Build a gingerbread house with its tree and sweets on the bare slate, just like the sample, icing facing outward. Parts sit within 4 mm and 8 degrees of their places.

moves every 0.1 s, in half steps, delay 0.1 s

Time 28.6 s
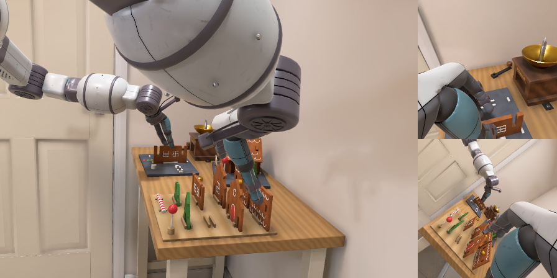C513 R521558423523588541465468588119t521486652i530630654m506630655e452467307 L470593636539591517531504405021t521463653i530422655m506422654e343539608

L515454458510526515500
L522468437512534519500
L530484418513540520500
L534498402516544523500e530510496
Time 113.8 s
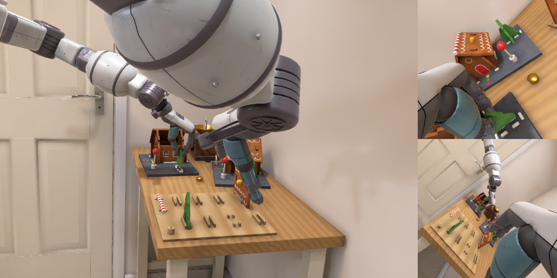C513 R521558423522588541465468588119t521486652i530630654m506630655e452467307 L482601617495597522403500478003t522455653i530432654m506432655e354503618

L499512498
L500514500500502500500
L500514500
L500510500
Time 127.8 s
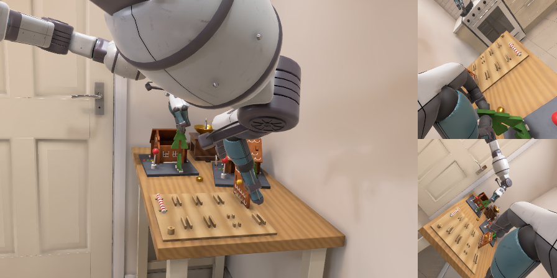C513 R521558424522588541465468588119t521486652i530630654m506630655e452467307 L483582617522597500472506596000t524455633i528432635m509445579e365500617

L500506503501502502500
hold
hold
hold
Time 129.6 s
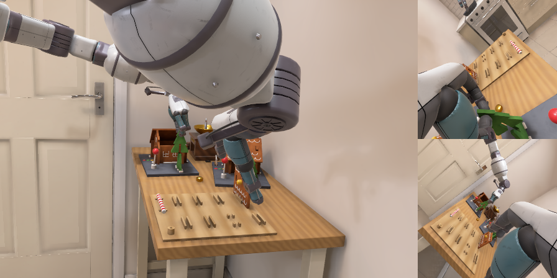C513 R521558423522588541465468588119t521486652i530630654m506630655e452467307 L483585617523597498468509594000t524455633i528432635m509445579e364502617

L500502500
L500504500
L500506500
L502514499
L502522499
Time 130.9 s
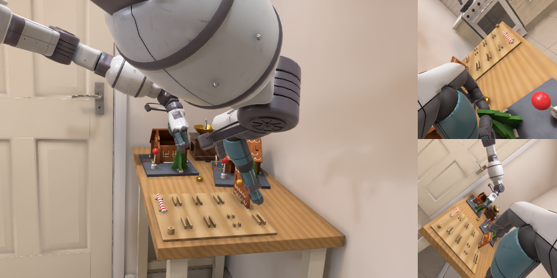C513 R521558423522588541465468588119t521486652i530630654m506630655e453467307 L483602617523597498468509594000t524455633i528432635m509445579e369508615

hold
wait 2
Lt501496499i501504498m500499499
Lt500499500i500501500m500499500
Lt500501500i500499500m500501500
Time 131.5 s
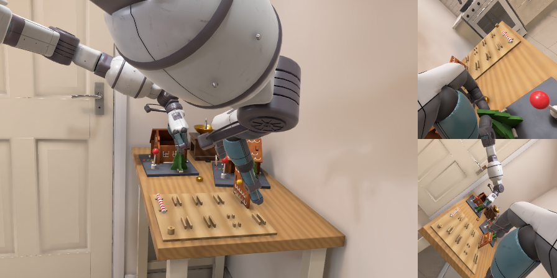C513 R520558423522588541465468588119t521486652i530630654m506630655e453467307 L483602617523597498468509594000t524456633i528432635m509444579e369508615

Lm500501501
Lt500501500i500499500
Lt500501500i499499500
Lt500504500i499496500
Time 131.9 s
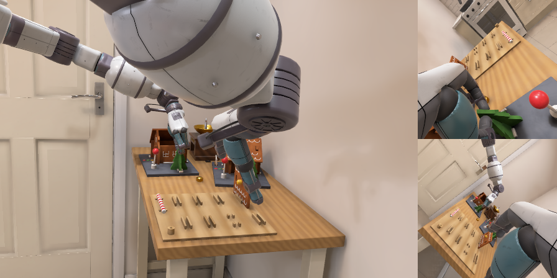C513 R520558423522588541465468588119t521486652i530630654m506630655e453467307 L483602617523597498468509594000t524457633i528431635m509445580e369508615

Lt501508501i499490500m500500504
Lt501511502i499487500m500500507
Lt501510502i499490501m500501509
Lt500508501i499497501m500500508
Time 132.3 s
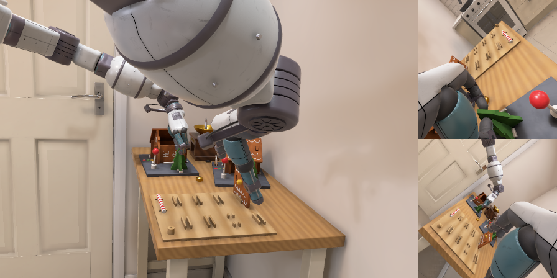C513 R520558423522588541465468588119t521486652i530630654m506630655e453467307 L483602617523597498468509594011t524464633i526420635m509446585e369508615

Lt500501500i500502501m500500506
Lt500496499
Lt500494500
hold
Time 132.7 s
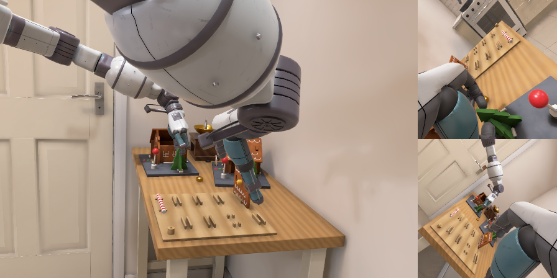C513 R521558424522588541465468588119t521486652i530630654m506630655e453467307 L483603617523597498468509594013t524466633i526420636m509446592e369508615

Lt500498500m499500501
hold
L500496500m500500501
L500488500
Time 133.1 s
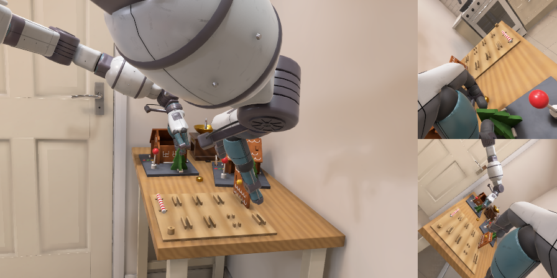C513 R521558423522588541465468588119t521486652i530630654m506630655e453467307 L483602617523597498468509594010t524463633i526420636m508446593e369508615

L502476499
L502468496502502499500t500502500i500498500
L504464486506506495500
L511464476513510490500
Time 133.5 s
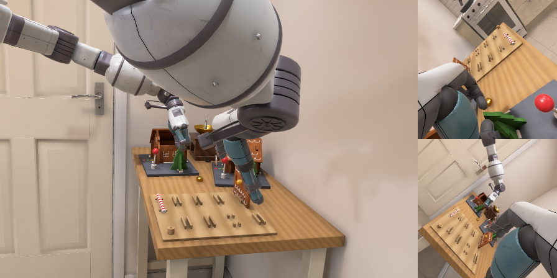C513 R521558423522588541465468588119t521486652i530630654m506630655e453467307 L484596616525597500470508595012t524465633i526419636m509446593e366506616

L522470457520514487500e489478506
L533482441526518482500e495480504
L541498427530522476500e506490501
L547508417533526474500
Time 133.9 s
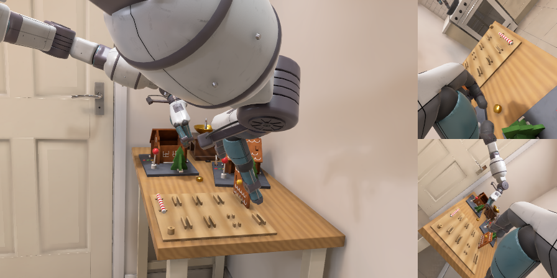C513 R521558423523588541465468588119t521486652i530630654m506630655e452467307 L491592604538591514482493598013t524465633i526419636m509446593e365502617

L546518413534526476500
L548518412534526476500
L550516412533526474500e539500492
L549518413535526473500
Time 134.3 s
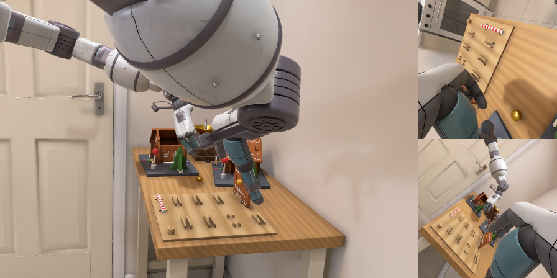C513 R521558424522588541465468588119t521486652i530630654m506630655e453467307 L501594588556579525496472596013t524465633i526419636m509446593e372503615

L549518413536526474500
L549522413534526476500
L550518415535526473500
L548520416535526473500
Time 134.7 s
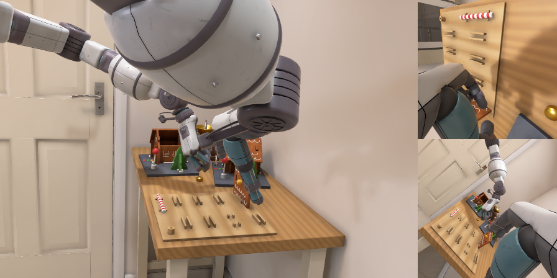C513 R520558423522588541465468588119t521486652i530630654m506630655e453467307 L513597570575559531507447585013t524465633i526419636m509446593e384506612

L548520419534526476500e559534474
L548518422533524477500e555540472
L540516435528520478500e543542474
L533514448522516483500e533538477
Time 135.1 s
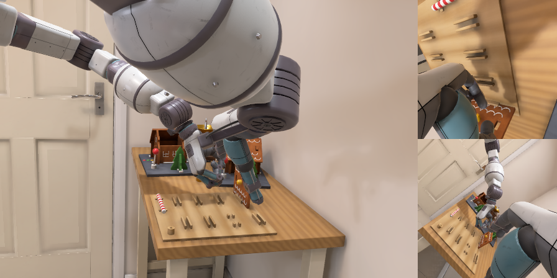C513 R521558423522588541465468588119t521486652i530630654m506630655e452467307 L524600552589537527510427567013t524465633i526419636m509446593e395514606

L521510465516510488500
L512506480509506493500
L505502493
L502502499
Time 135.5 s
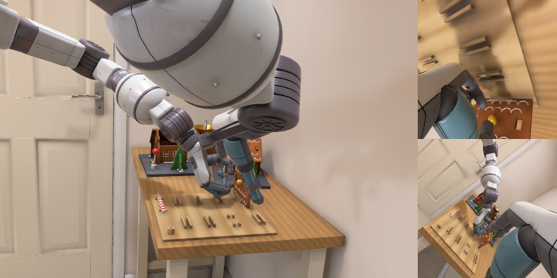C513 R521558424523588541465468588119t521486652i530630654m506630655e452467307 L529601545593527524508419559013t524465633i526419636m509446593e398518604

L500502500500500500500
hold
L501500502
L502502503
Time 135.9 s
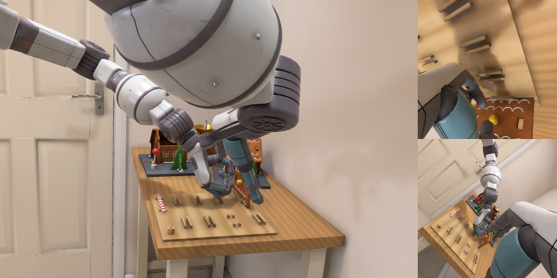C513 R521558423522588541465468588119t521486652i530630654m506630655e452467307 L529602545594527523508419559013t524465633i526419636m509446593e398518604

L508502504
L515504503503500500500
L522506505
L525508506
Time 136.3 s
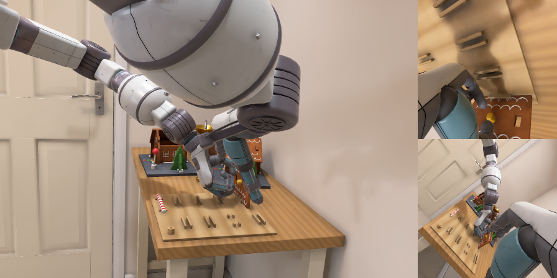C513 R520558423522588541465468588119t521486652i530630654m506630655e452467307 L533603546593526524508419558013t524465633i526419636m509446593e401519602

L523508507
L519506505
L515504503
L508502501
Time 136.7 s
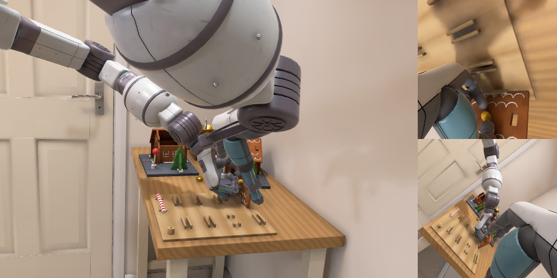C513 R521558424523588541465468588119t521486652i530630654m506630655e452467307 L537604547593526524508419558013t524465633i526419636m509446593e404519601

L504502502
hold
Lt500496500i500504500
Lt500495500i500506500
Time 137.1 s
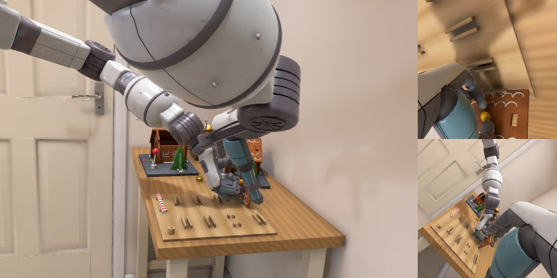C513 R520558423522588541465468588119t521486652i530630654m506630655e452467307 L537604547593526524508419558012t524464633i526419636m509446593e404519600

hold
Li501506499
Li501506500
Lt500498500i501505500
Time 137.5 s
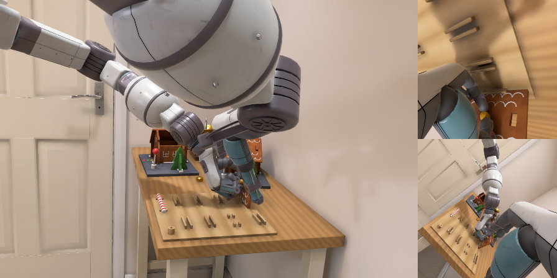C513 R521558423522588541465468588119t521486652i530630654m506630655e452467307 L537604547593526524508419558003t524460633i527427636m509446593e404519600

Lt500497500i500499500
Lt500500499i500501499m500500499
Lt500498498i500504497m500500497
Lt500497498i501507497m500501496
Lm500500496
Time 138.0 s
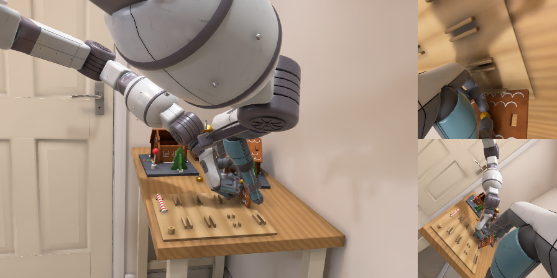C513 R521558423522588541465468588119t521486652i530630654m506630655e452467307 L537604547593526524508419558002t524459633i527428635m509446591e404519600

Lt501495498m500500496
L500500500t500497499i500504499m500500496
Lt500498499i500502499m500500496
Lm500500496
